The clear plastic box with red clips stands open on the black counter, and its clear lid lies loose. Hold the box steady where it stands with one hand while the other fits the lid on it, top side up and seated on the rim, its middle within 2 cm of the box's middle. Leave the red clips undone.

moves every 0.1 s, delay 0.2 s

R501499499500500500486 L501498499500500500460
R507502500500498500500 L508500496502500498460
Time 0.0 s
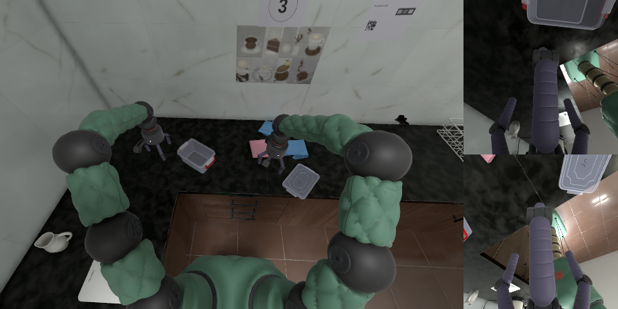C553 R551673373500600500600500495102e571565301 L419673392500600500600500495102e424575312

R516508502500494500500 L520502493505500495460
R528515504500488500500 L535505488509500490500
R538522506500484500500 L548507485512500486460
R545527507501481500500 L555509483514500484474
R548530508501480500500 L557510482516500484500
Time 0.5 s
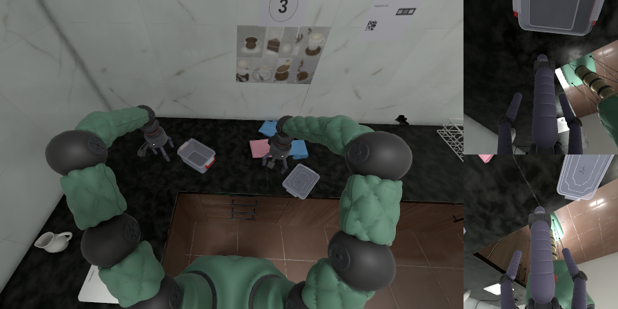C553 R556676374500600499600500504088e573567302 L426675390507600506600493495072e424573309

R548531509501480500500 L556509483518500487500
R547532508500480500500 L553508484520500491500
R546533508500480500500 L551508484521501495500
R545534508500480500500 L551508484522502499500
R543536508501480499500 L551509483523502501500
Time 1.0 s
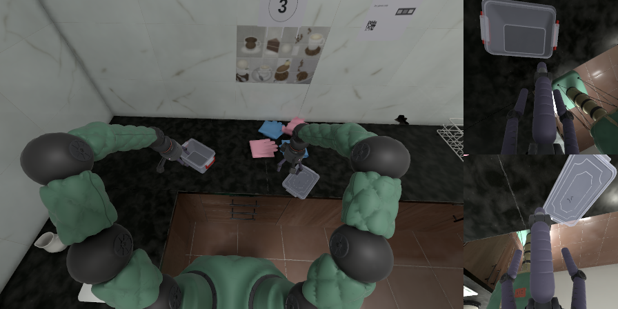C553 R575690378499600500595501532088e581575307 L448679383525592530597477491056e424565300

R542537507501479499500 L552508483523503502500
R539539506501479499500 L552508483523503502500
R537541506501479500500 L552507484523503502500
R532543506501481500500 L551506484523503501500
R526542504500482499500 L546506485522503500500
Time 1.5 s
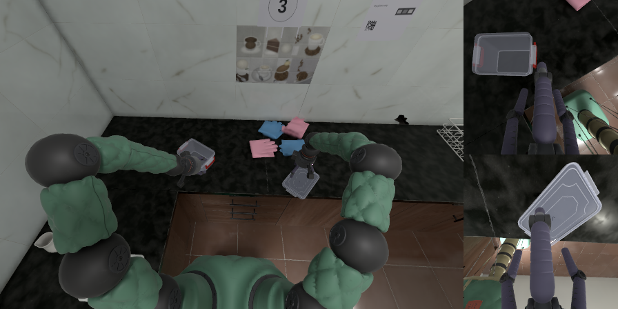C553 R594707382499600500579501561088e591591314 L472684376525577559597484480056e432564299

R518538502500485499500 L539505487519503499500
R510532501501487499500 L531504489515502499500
R505522500501491500500 L520501493510501499500
L511500495506501500500
hold
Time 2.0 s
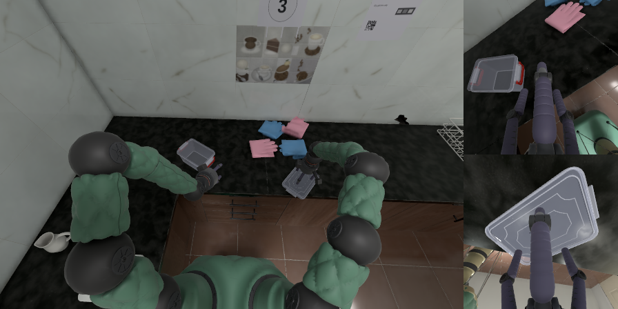C553 R602722383500600500565500576088e594602317 L487686372527561575596490474056e439569305

hold
hold
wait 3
R499497499 L498498499
R499496499
hold
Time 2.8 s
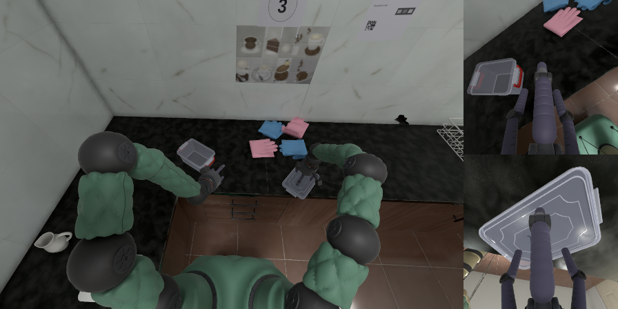C553 R602724383499600500563500578088e595604318 L489687371527558577596491472056e441571306

hold
hold
R498504499500500499500
R498509499
R498512498
R498511498
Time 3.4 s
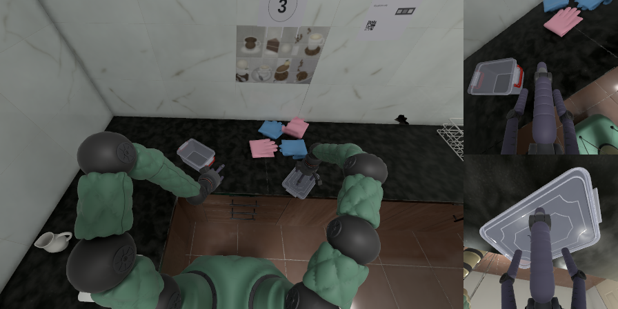C553 R602724383500600500563500577088e595604318 L488687371527558577596491472056e441571306

R493507497
R486504494500501500500
R475503491500506500500
R466503488500512500500
R461503487500517500500
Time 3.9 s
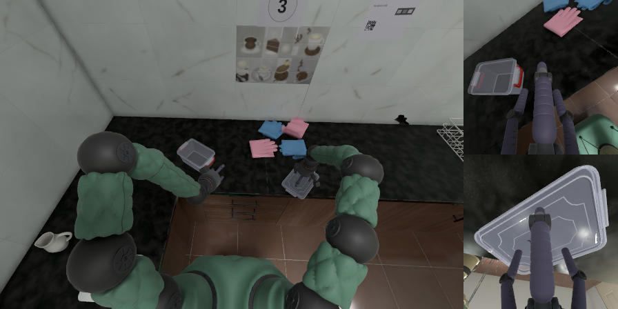C553 R600728383500600500564500577089e593606319 L488687371527558577596491472056e441571307

R459503486500520500500
R460503485500521500500
R460503485499522500500 L500498498
R460503485499522501500 L504500496501500502500
R460503485499523501500 L509501493501501505500
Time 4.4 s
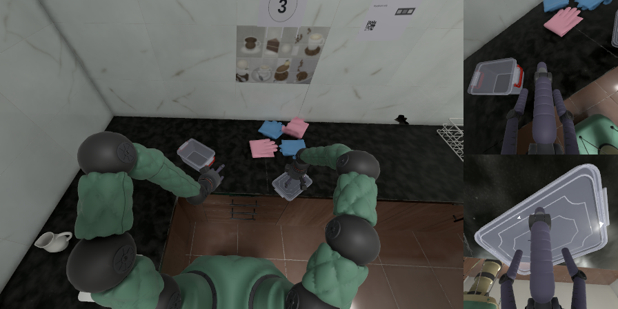C553 R585728379501600501581499559089e588601319 L488687371527558577596491472056e441571307

R460502485500523501500 L517504489503502509500
R461502485500522500500 L523505486504503513500e531504513
R461502485500522500500 L530508482505503517500e544506513
R462503486500521500500 L535510479506504520500e554509512
R466503487500517501500 L538511477506504522500e563512508
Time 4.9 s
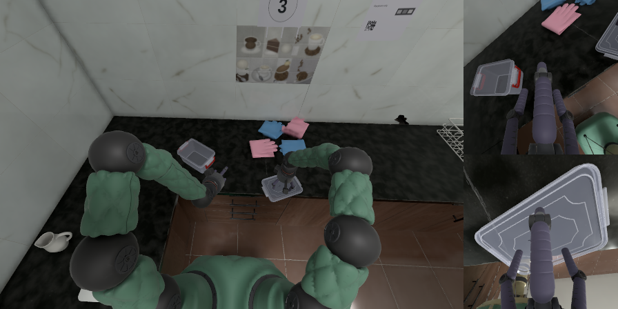C553 R570728374501600500595499531088e580598320 L494688368523558578595502470056e451572310

R472501489500511501500 L539512476506504522500
R482493492 L539512476507504523500
R490485495 L537512479507504521500
R497483498 L526508484505503515500
R499487499e500493498 L513503491502502508500e520509491
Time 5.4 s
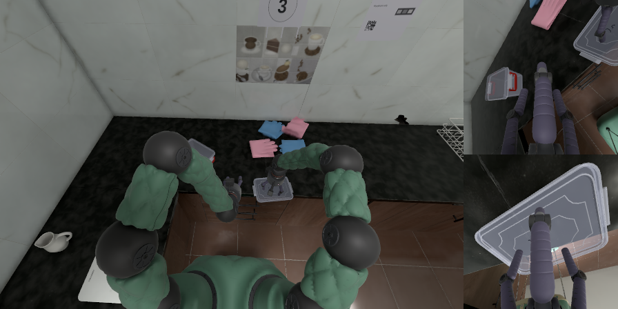C553 R559727370501600500599499513088e575596319 L510693359509556582588534466056e478577310

Re500499502 Le500505489
Le492504488
Re500502503 L499499499e491504489
R499490501500499500514 L507502495501501504500e505506489
R500475504500496500500 L519506489503502511500e527513488
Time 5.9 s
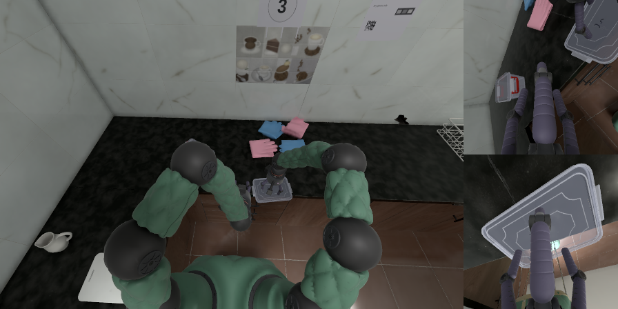C553 R558724370500600500599500513088e575594318 L515695356505555584583544466056e482580306

R501458510500493500500 L531510483505504517500
R502447515500490500500 L538512481506504521500
R504443521500489500500 L540515481507505522500
R503442524499488500500 L540515482507504522500
R504443528500489500500 L539516482507505522500
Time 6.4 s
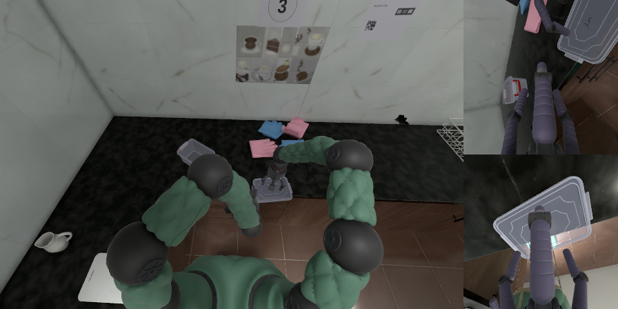C553 R559711373500600500598500521102e575585315 L525699351499550586571561465056e500587300

R504444530500489500500 L539516483506505522500
R504449530500490500500 L540518485506505522500
R503456526500491500500 L540519487506505522500
R502469519499493500500 L540520489506505522500
R501481511 L539522492506505522500
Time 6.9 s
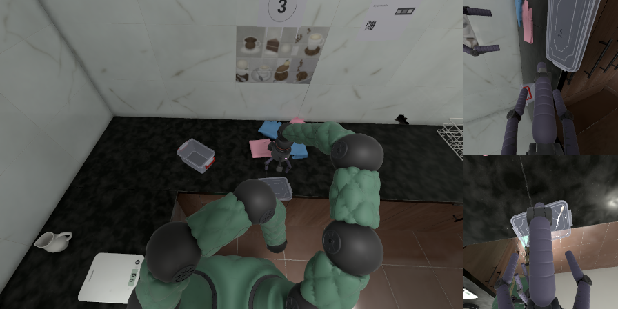C553 R561689386500600500593500536102e573579313 L542707345490540591545583468056e522601290

L537522495506504521500e528549482
L534522499506504520500e521550486
L528520501505504517500
L522517503504504514500
L514512503503503509500
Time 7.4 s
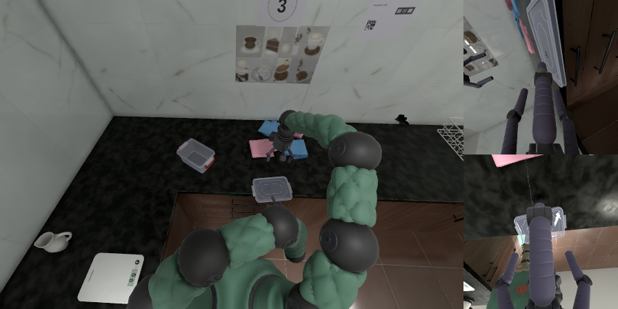C553 R561682390500600499591500541102e572578314 L558716343484528595515595475056e533620283

L508506502502502505500
hold
hold
hold
hold
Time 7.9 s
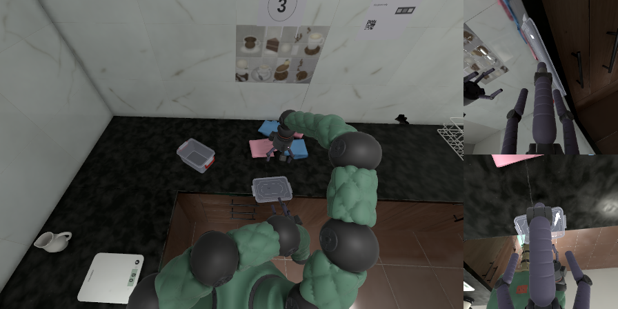C553 R561682390500600499591500541102e572578314 L563720344484523596504597478056e535627282

L496509499505503501500
L494520499509505501500
L493528500511506502500
L495525503509505501496
L496516508509503501500
L496507513509502500490
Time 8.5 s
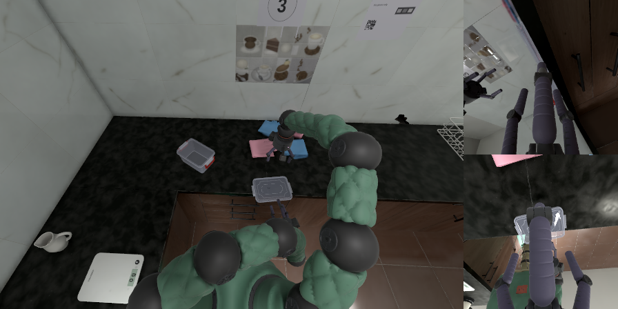C553 R561682390500600499591500540102e572579314 L562727344489514598501599486056e535639284

L497502518509501501500
L497500521508500501480
L497499518
L497498514503500500500
hold
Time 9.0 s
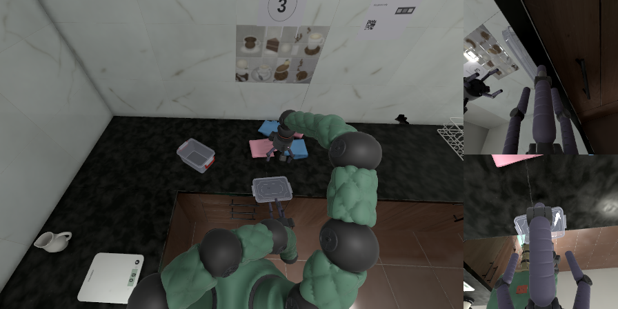C553 R561682390500600500591500540102e572578314 L561730350491503600500600497038e533647288

hold
L499499500
L499499500500500500476
hold
hold
L499498499
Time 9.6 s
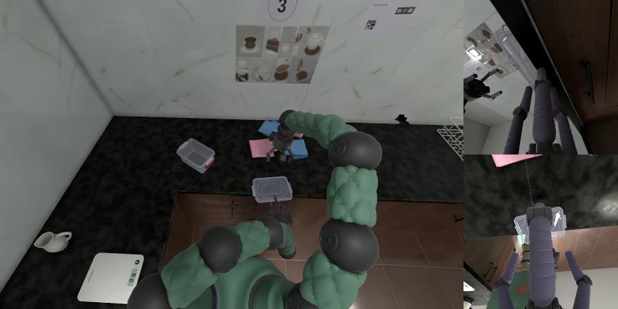C553 R561682390500600499591500540102e572578314 L560730354491500600500600500036e531650290

hold
hold
hold
hold
hold
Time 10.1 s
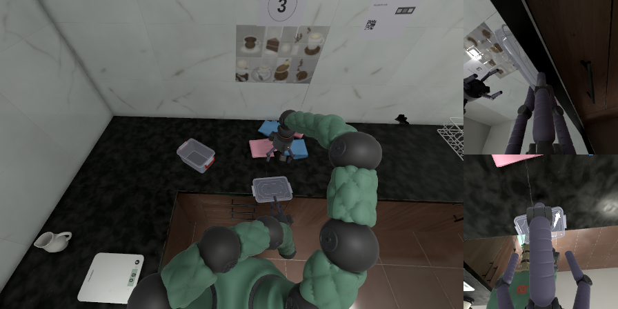C553 R561682390500600499591500540102e572579314 L560730354491500600500600500020e531650290

hold
L499498499
L499491499
L499482499
L495471503
L490462508500501500500
L478456516500504499500
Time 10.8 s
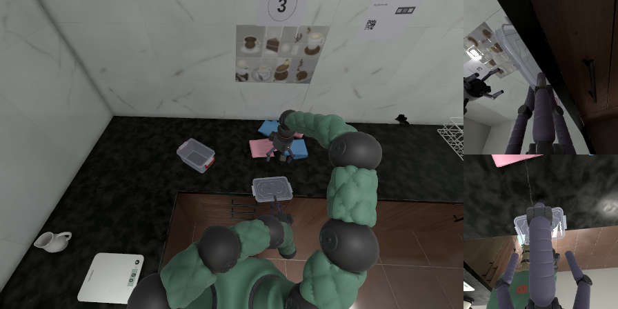C553 R561682390500600499591500540102e572578314 L560726354491501600500600499020e531645291

L466453521499508499490
L455455524498511499500
L447460525498511500500
L442466525499511500500
L440471525499511500500
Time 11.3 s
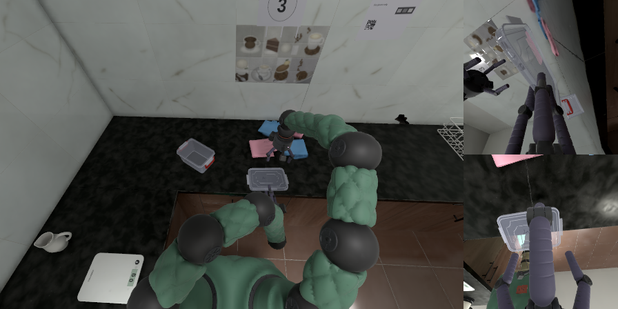C553 R561682390500600499591500540102e572579314 L547708362502503600500600497019e517623304

L439475525498512499500
L438478525498512499500
L437480525498512499500
R497499498501500500500 L436483525498512499500
R486501499502500503500 L435484525499512499500
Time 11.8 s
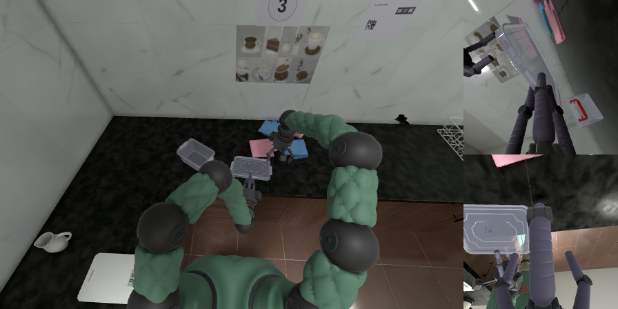C553 R561682389500600499591500540102e573578313 L524699372517506598500600494019e491613319

R472505499504501507500 L435486524499512499500
R455508501506501512500 L435487524498512500500
R443512501508502515500 L434489524498512500500
R436514501509502517500 L434490524498513500500
R433514501509501517500 L434493524498513500500
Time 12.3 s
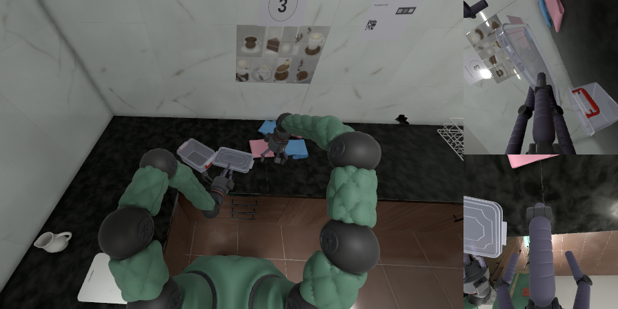C553 R550685390489599505591508540102e571578313 L495693385536509593500600490019e444605324

R433516501509501517500 L434494524498513500500
R434517502509500516500 L435495524498512500500
R434519502509499515500 L435497524498512500500
R435519503509499513500 L436498524498511500500
R436521503509499511500 L439500523498508500500
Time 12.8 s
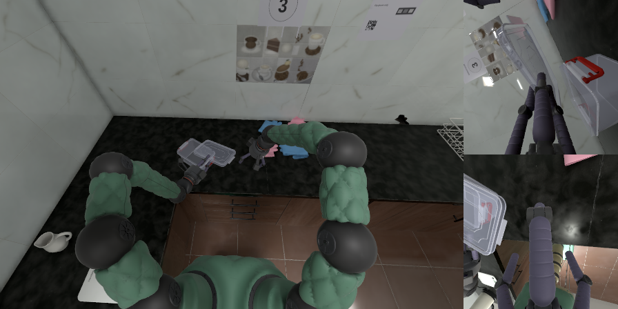C553 R525692391469594516589522540102e567580315 L471691394551511586499599488019e423603318

R438523503509499510500 L444501521
R439527504509498508500 L454502517499502501500
R442530504508498507500 L464502513
R449532505508499505500 L479500508
R456533506507500504500
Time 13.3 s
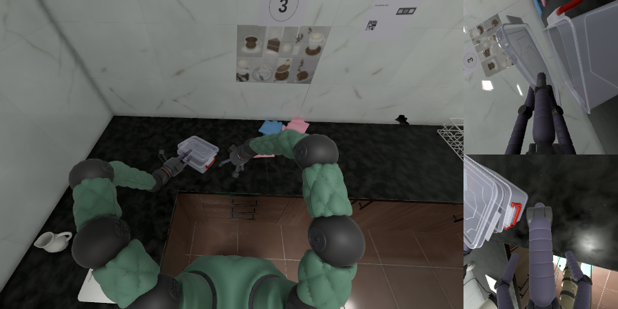C553 R496703393455585527584529546102e554590321 L446693404558513580497599486019e408606315

R468531506506501503500 L498498500
R478526505505502502500
R489517503 L501498499
R495508501
hold
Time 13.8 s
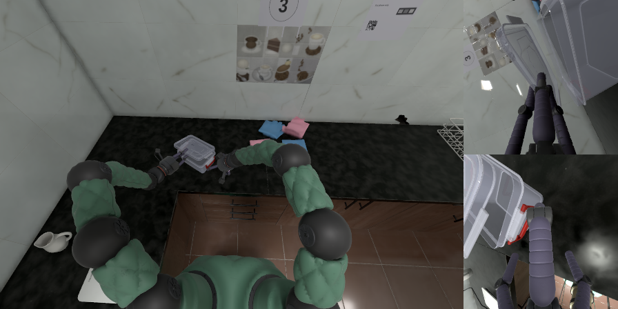C553 R483715395453581534583529547102e546601324 L444693405558513580497599486019e407607314

hold
hold
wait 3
R503498499 L503497498
hold
hold
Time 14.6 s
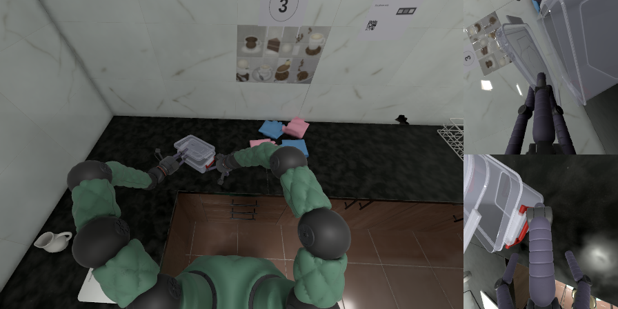C553 R482716396453581535583529547102e544603324 L444693405558513580497599486019e407607314

R502499498
hold
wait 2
R497503502
R493507505499499501500
R490510507
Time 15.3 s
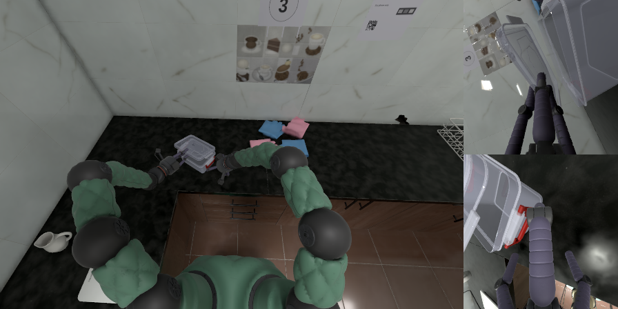C553 R482717396453581535583529547102e544604324 L444693405558513580497599486019e407607315

R490508507
R491505506
R493502504
R496500502
hold
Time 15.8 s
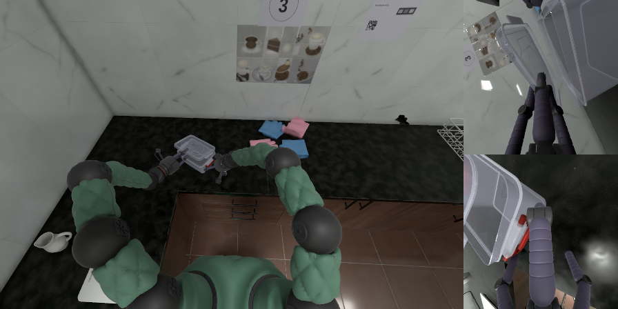C553 R478720399452581533583530547102e541608327 L444693405558513580497599486019e408607314

hold
R500498499501500500487
hold
hold
hold
hold
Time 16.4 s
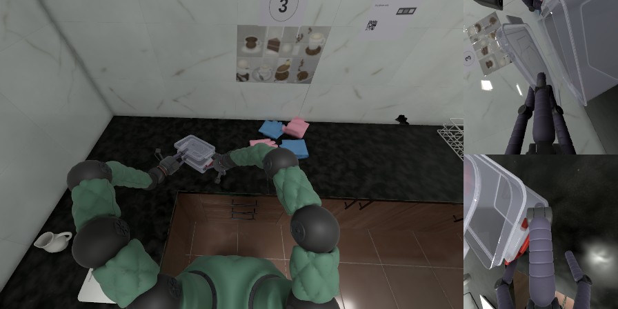C553 R477721400452581534583529548102e541609327 L444693405558513580497599486019e408607314

hold
hold
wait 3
L501504500502500499500
L501509501503500498500
L501514501503500498500
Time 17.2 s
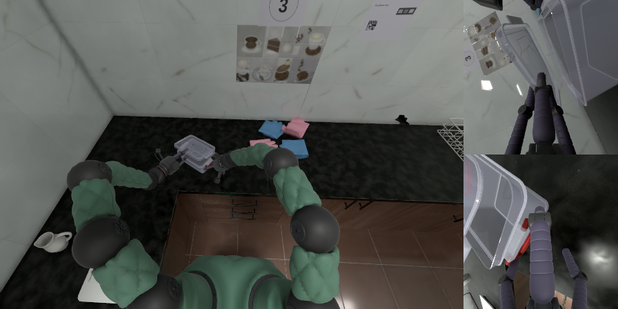C553 R477720400452581534583529548092e541609327 L444693405558513580497599486019e408607314

L502514500
L502509498
L504504497501499501500
L503502496503499503500
L503503496504500504510
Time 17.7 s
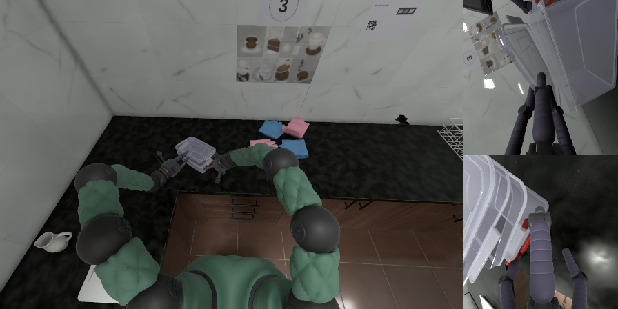C553 R477720400452581534583529548092e541609327 L444698405558510581499599489019e407614316

L502503497503500504507
hold
hold
hold
hold
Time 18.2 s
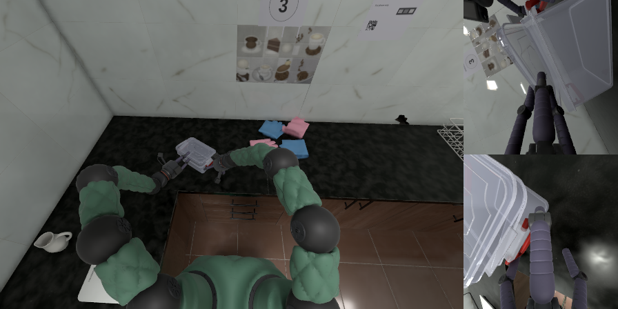C553 R477720400452581534583529548092e541609327 L445700405558510581495600492028e407615316

L501498498
L498498495
L495498491499500501500
L493498488
L492498486499500501500
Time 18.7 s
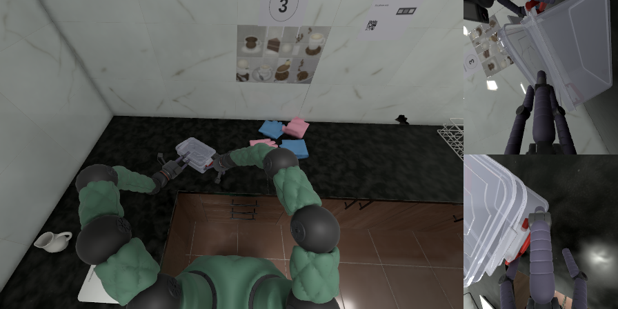C553 R477720400452581534583529548092e541609327 L444700404558510581494600492026e407615316

L494500489
L496502493
L499506496
L501508498
L501510498
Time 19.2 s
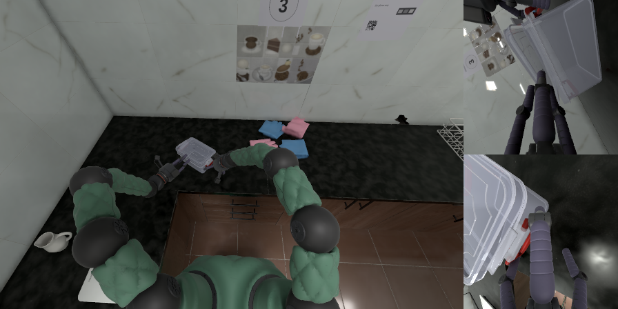C553 R477720400452581534583529548092e541609327 L442701400557511581493599491026e405614314

L500510499
L500507498
hold
hold
L501498499
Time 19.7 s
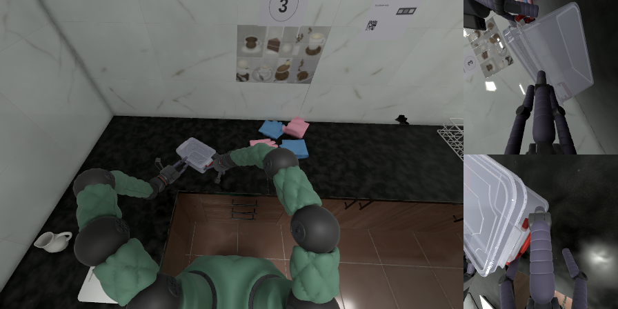C553 R478720400452581534583529548092e541609327 L442705400558511581494599491026e404618315

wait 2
L501502500499500501500
L501505500
L502507500
L502506500
L502504500
L501501499500500500530
